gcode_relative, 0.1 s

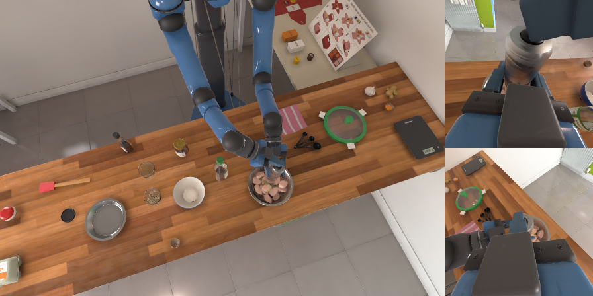R 797 11 309, 41 72 -56, 87 -49 1, 0. L 807 10 204, 87 -23 -43, -25 -97 0, 55. Base. Camera 1026 -277 1214, -37 10 -92, 31 95 -2

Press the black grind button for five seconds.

T1 G91 G1 X0.0 Y0.0 Z0.0 A0.0 B0.0 C0.0 S0.3
T2 G91 G1 X0.0 Y0.0 Z0.0 A0.0 B0.0 C0.0 S45.4
